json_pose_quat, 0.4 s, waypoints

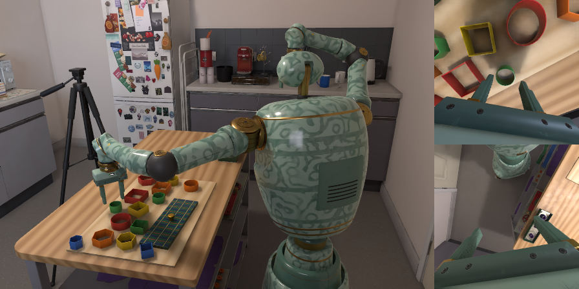R 387 -140 394, 0 0 -100, 0 100 0, 110. L 281 685 61, 0 0 -100, -17 98 0, 55. Base. Camera -890 733 695, 87 -34 -36, -37 -93 -2
{"right": {"position": [0.387, -0.140, 0.394], "rotation": [0.002, 0.000, -1.000, -0.001], "gripper": 0.110}, "left": {"position": [0.281, 0.685, 0.061], "rotation": [0.002, -0.087, 0.996, -0.001], "gripper": 0.055}, "base": [0.000, 0.000, 0.000]}

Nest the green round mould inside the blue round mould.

{"left": {"position": [0.283, 0.682, 0.035], "rotation": [0.002, -0.087, 0.996, 0.000]}}
